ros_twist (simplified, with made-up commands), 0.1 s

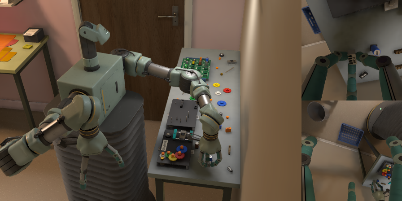R 285 -445 320, 0 0 -100, 0 100 0, 142, tips 0 -82 147, 71 41 147, -71 41 147. L 567 -42 47, 0 0 -100, -44 90 0, 15, tips 0 16 146, 14 -8 147, -13 -7 146. Base. Camera 788 -1107 1164, -33 74 -59, 92 38 -4

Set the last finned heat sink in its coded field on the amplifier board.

right_twist: {linear: {x: 0.000, y: 0.000, z: 0.000}, angular: {x: 0.00, y: 0.00, z: 0.00}}
right_gripper: {position: 0.142}
right_thumb: {thumb_x: 0.000, thumb_y: 0.000, thumb_z: 0.000}
right_index: {index_x: 0.000, index_y: 0.000, index_z: 0.000}
right_middle: {middle_x: 0.000, middle_y: 0.000, middle_z: 0.000}
left_twist: {linear: {x: -0.059, y: 0.186, z: 0.019}, angular: {x: 0.01, y: 0.01, z: 0.39}}
left_gripper: {position: 0.001}
left_thumb: {thumb_x: 0.000, thumb_y: 0.000, thumb_z: 0.000}
left_index: {index_x: 0.000, index_y: 0.000, index_z: 0.000}
left_middle: {middle_x: 0.000, middle_y: 0.000, middle_z: 0.000}
cmd_vel: {linear: {x: 0.000, y: 0.000}, angular: {z: 0.00}}
